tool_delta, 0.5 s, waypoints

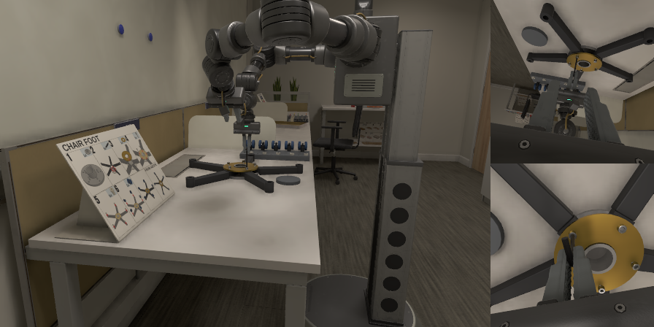R 7 300 1487, 0 100 0, -99 0 11, 5. L -41 123 1140, 17 71 69, -97 0 24, 30. Base. Camera 429, 0 24 97, 100 0 0

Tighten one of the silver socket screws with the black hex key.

R498504501500500643495 L500500500 B500500500
